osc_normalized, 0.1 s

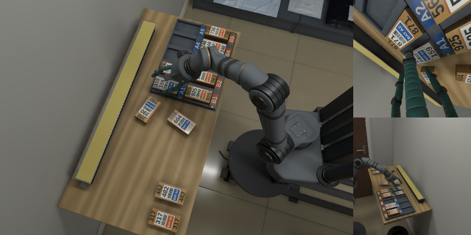R 626 -155 8, 56 -10 -82, -81 14 -57, 80. Camera 516 374 1028, 3 -34 -94, -99 -10 0

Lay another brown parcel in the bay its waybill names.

[0.018, 0.039, 0.013, -0.002, -0.001, 0.097, -0.24]
